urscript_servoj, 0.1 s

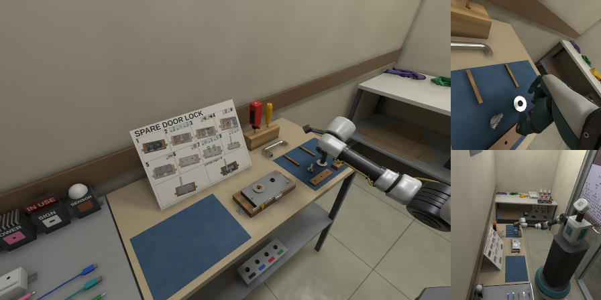R joints 22 36 78 2 -84 63, 474 -578 858, 0 0 -100, 32 -95 0, 30, tips 16 16 108, 16 78 108, 6 44 74, -10 40 66, -22 39 59. Torso joints 338. Base. Camera 320 224 1452, 52 -60 -61, -77 -64 -3
servoj([0.3921, 0.6351, 1.3658, 0.0265, -1.4588, 1.0978])
rq_move(175)
set_thumb([0.016, 0.016, 0.108])
set_index([0.016, 0.078, 0.108])
set_middle([0.006, 0.044, 0.074])
set_ring([-0.010, 0.040, 0.066])
set_little([-0.022, 0.039, 0.059])
set_torso([0.338])
set_base([0.000, 0.000, 0.0000])

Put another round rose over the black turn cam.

servoj([0.3984, 0.6515, 1.3259, 0.0223, -1.4503, 1.1321])
rq_move(174)
set_middle([0.006, 0.043, 0.073])
set_ring([-0.010, 0.040, 0.065])
set_little([-0.021, 0.039, 0.059])
